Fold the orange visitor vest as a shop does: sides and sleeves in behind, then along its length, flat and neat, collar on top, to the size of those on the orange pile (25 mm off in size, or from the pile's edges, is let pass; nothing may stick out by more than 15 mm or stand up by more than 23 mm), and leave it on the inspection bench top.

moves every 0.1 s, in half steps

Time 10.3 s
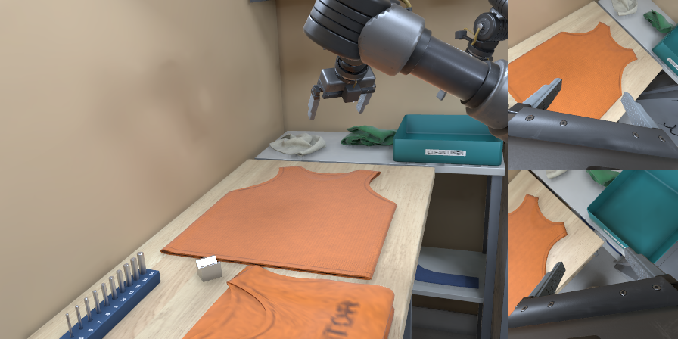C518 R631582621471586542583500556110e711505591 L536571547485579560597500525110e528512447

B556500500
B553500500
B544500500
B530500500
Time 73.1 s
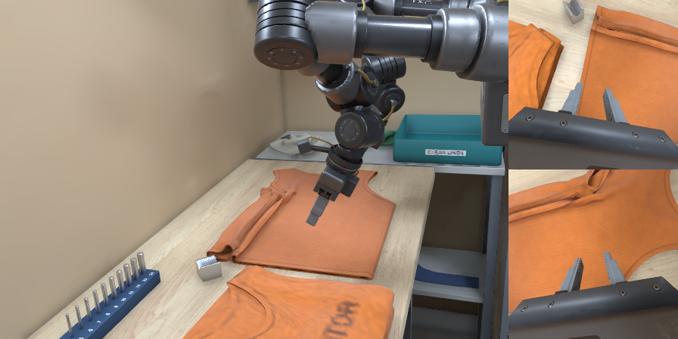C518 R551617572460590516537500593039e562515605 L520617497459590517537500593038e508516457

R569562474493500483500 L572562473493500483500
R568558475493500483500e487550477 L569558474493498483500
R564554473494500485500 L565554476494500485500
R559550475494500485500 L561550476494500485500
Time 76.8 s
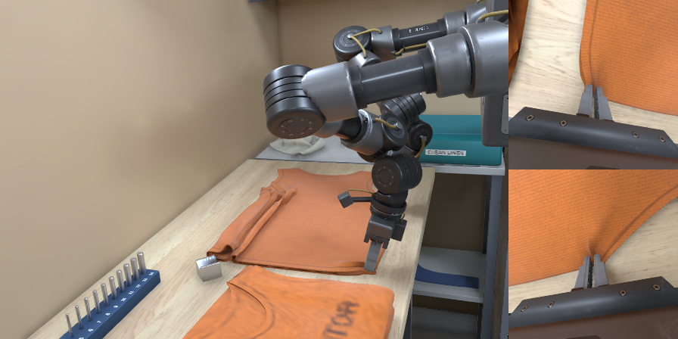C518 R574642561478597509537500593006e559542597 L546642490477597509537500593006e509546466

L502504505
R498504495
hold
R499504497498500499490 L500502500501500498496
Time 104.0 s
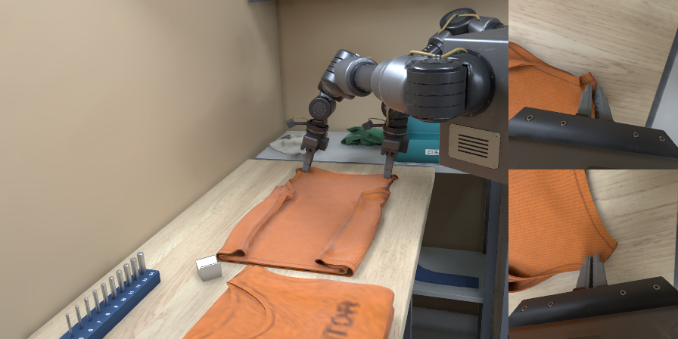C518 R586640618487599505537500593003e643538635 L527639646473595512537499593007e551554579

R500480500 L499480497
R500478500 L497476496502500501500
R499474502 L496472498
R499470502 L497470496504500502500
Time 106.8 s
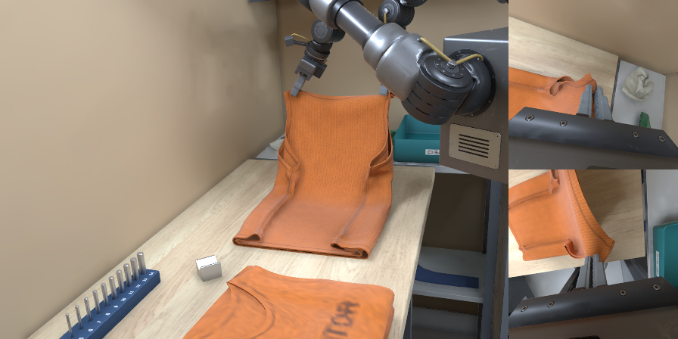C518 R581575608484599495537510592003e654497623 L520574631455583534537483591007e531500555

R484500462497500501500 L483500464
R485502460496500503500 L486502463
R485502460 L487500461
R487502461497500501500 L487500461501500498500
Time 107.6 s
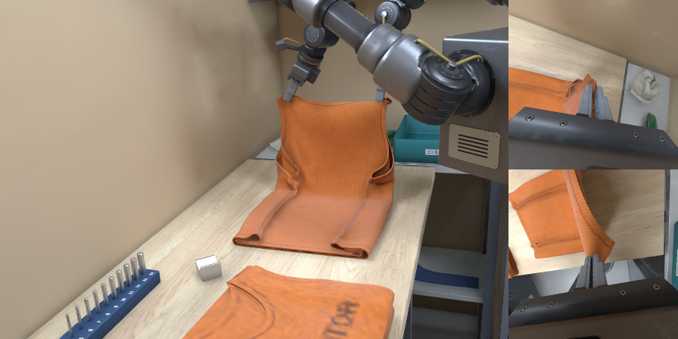C518 R575576593482598493537513592003e646498619 L514575617456583535537481591007e519498543

R490504472 L490504472
R491504475 L491504475502500501500
R495502484
hold
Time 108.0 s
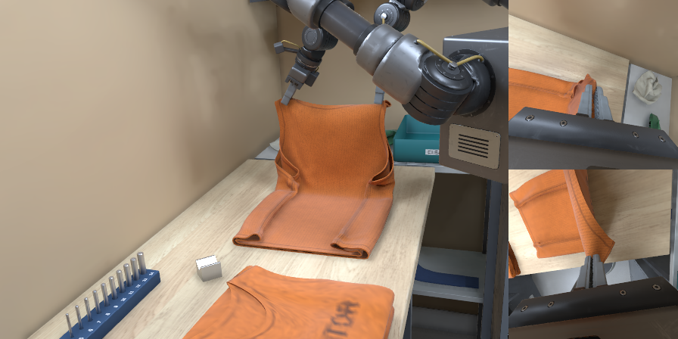C518 R573577589482598493537513592003e643499617 L512576613456582535537481591007e516498539

L500500500
R502500501
hold
hold
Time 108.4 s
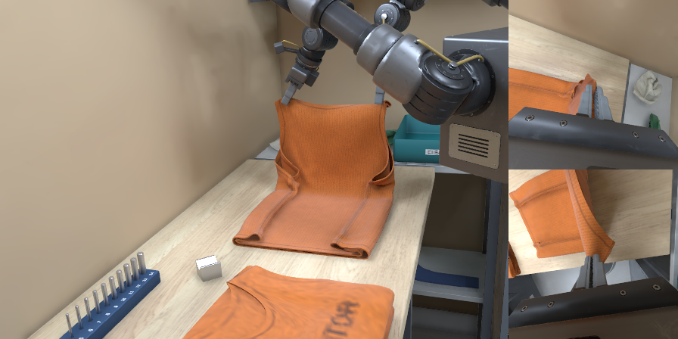C518 R573577589482598493537513592003e643499618 L513576613455582535537481591007e516498539

hold
L500498500
R502498501 L503498504 B500500501
R503498504 L504498505 B500500503
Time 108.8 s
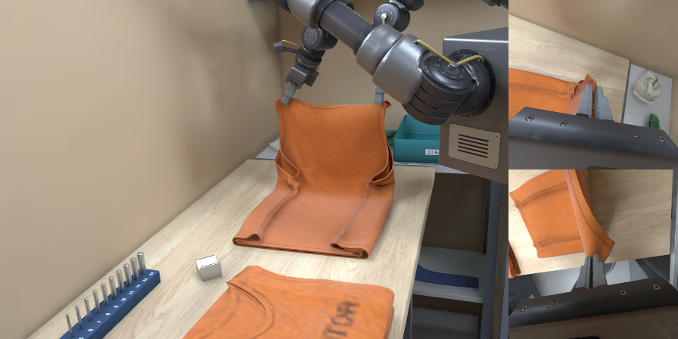C518 R573577589482598493537513592003e643499618 L512576613455582535537481591007e516498539

R504500505 L506500506 B500500505
R505500503 L504500505 B500500508
R505500503500502500500 L508500507500502500500 B500500510
R507498504500504500500 L509500509500504500500 B500500512
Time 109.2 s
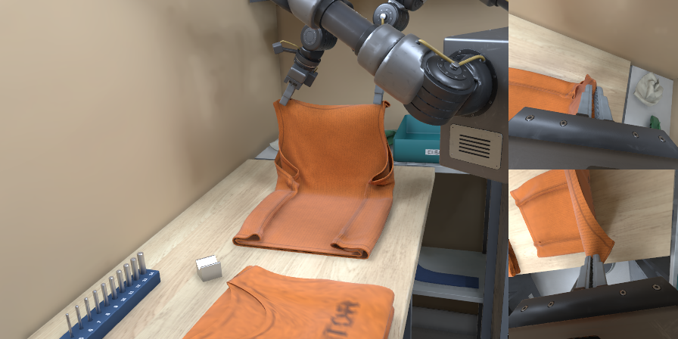C518 R572577588482598493535513593003e642499618 L511576611455582534535481592007e516498538

R510500507 L514500517 B500500514
R513500509498504499500 L516498520502504501500 B500500516
R516500513498506499500 L521498525502506501500e518496517 B500500518
R519500515500506500500e521494511 L521500528500506500500 B500500519
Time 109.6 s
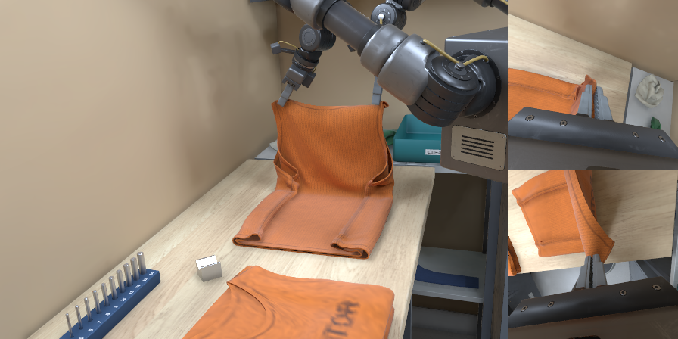C518 R571577587483598492534514593003e639499620 L510576609454582534534481592007e517498535

R521500516500506500500e523494512 L527500530500506500500 B500500521
R522498519500508500500 L528498533501508498500 B500500522
R524500520500508500500 L530498537500508500500 B500500523
R525500521500508500500 L531500539500508500500 B500500523
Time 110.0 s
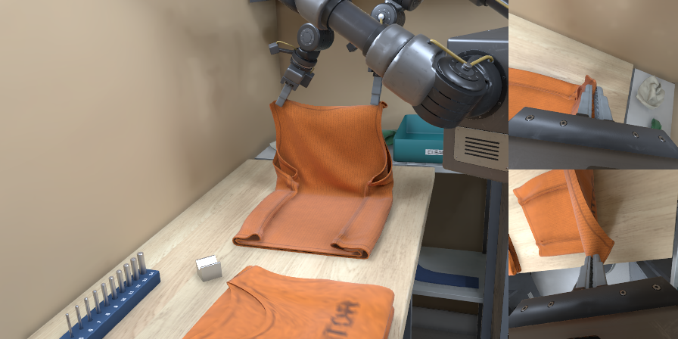C518 R570577586483598492533513593003e636498622 L508576608454582533533481593007e519498532

R526500523500508500500 L535500544502510501500 B500500525
R528500524500510500500 L535500544502510501500 B500500525
R529500522500510500500 L535498544502510501500 B500500525
R529500522500510500500 L537500545500510500500 B500500525
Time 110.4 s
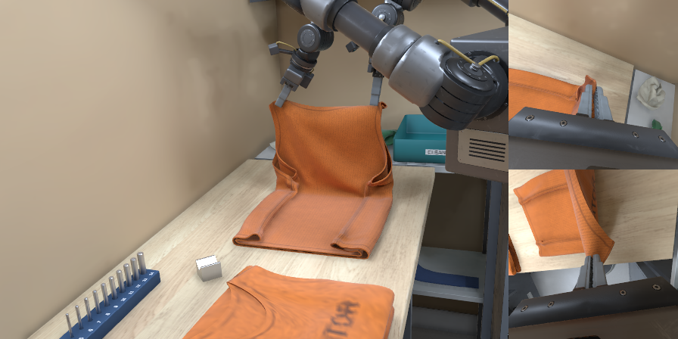C518 R570577586482598492533514594003e633498626 L508576607454582533532481593007e522499530

R530498525500510500500 L536498547501510498500 B500500526
R530498525498510499500 L538500548501510498500 B500500525
R530500525498510499500 L536498547502510501500e530502532 B500500525
R530500525500510500500 L538500548502510501500e534500534 B500500524
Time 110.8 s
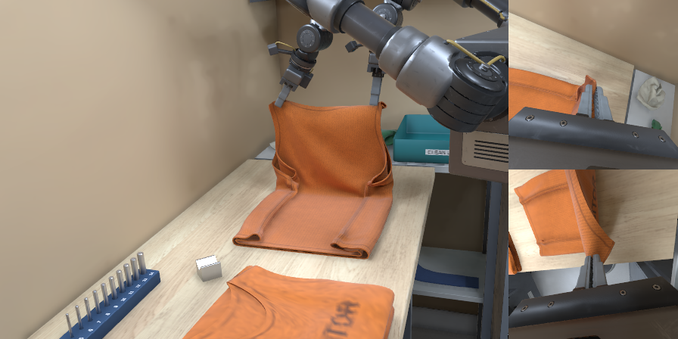C518 R569577586483598491532514594003e630499630 L508576607454582533532481593007e525501528

R530500525500510500500 L536498547500510500500 B500500524
R529498522500510500500 L535498544500510500500 B500500522
R529500522500510500500 L535498544500510500500 B500500521
R526500523500508500500 L534500541502510501500 B500500519
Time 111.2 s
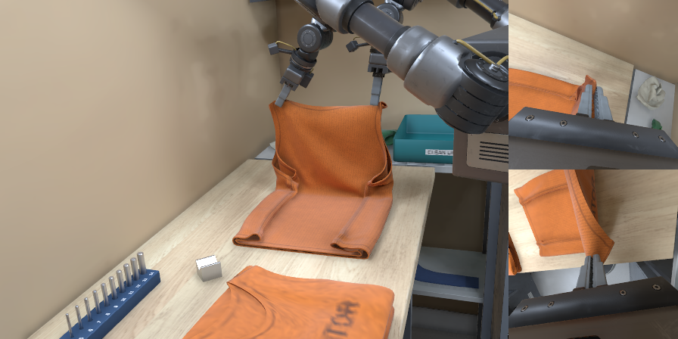C518 R570577586482598492533514593003e628499633 L508576607454582533533481593007e530501527

R524500522500508500500 L533500540502508501500 B500500518
R524500520500508500500e527496513 L530500537500508500500 B500500516
R523500517500508500500 L527500535500508500500 B500500514
R521498516500506500500 L524500531500506500500 B500500512
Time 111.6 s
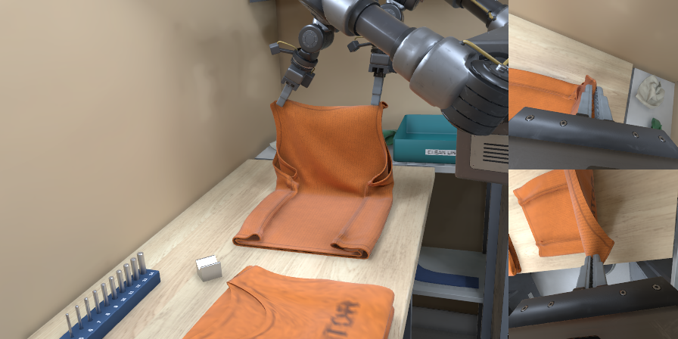C518 R571577587482598492534514593003e627499635 L509576609454582534534481592007e533503527

R517498514500506500500 L521500528502506501500 B500500510
R514500512 L521498525 B500500508
R512500511498504499500 L516498520500504500500 B500500506
R511500508498504499500 L514498517500504500500
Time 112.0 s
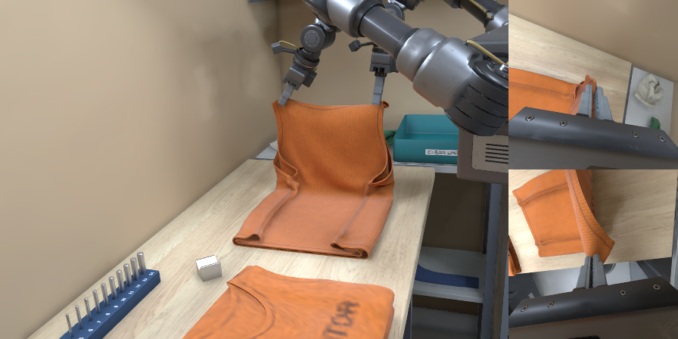C518 R572577588482598492535514593003e627499637 L510576610454582534534481592007e536504528

R510500507500504500500 L511500513
R508500507 L509500509
L506498506500502500500
L503498504
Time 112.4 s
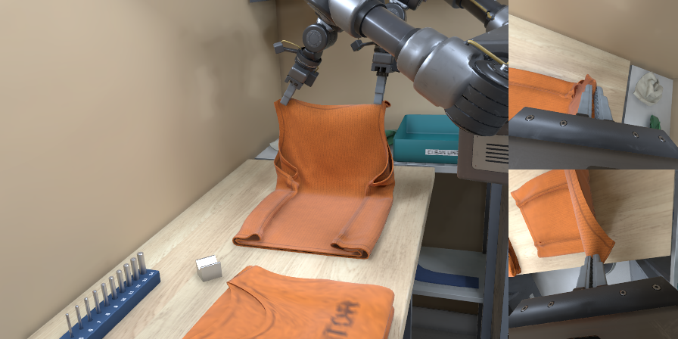C518 R573577589482598492536514592003e629499638 L512576612455582534536481591007e537504529

hold
hold
hold
hold
hold
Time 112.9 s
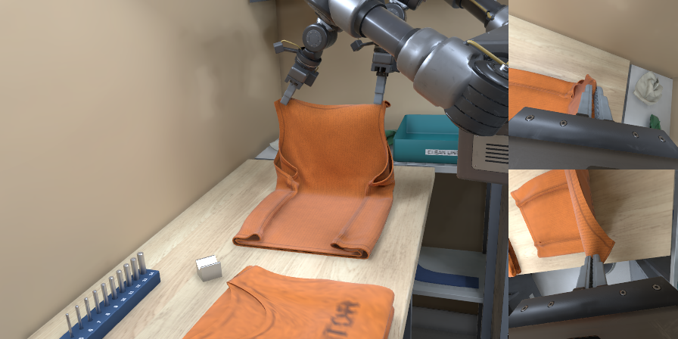C518 R573577589482598492536514592003e629499638 L512576613455582535536481591007e537505529

hold
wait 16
R498500492 L498500492
R493500483 L495500484501500498500
R490500472498502499500 L491500475
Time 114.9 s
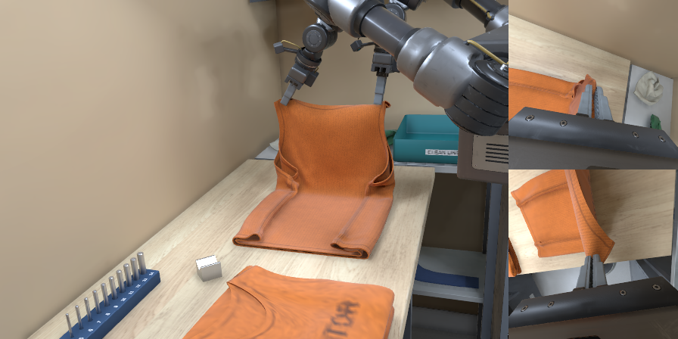C518 R573577588482598492536514592003e627499637 L512576611455582535536481591007e536504528

R489500467 L488500468502500496500
R487500461 L484502462502502496500
R485502460 L483502459
R484504455499498497500 L484504455500500496500
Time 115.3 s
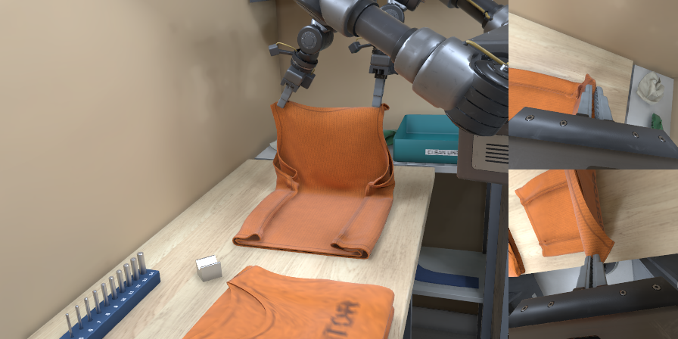C518 R570577581482598492537514592003e622498633 L509576605457583536536480591006e530503521

R483506452 L483506452
R482510449 L481512451498500495500
R482516449499500497500 L479518450
R483528448 L479528450498502495500
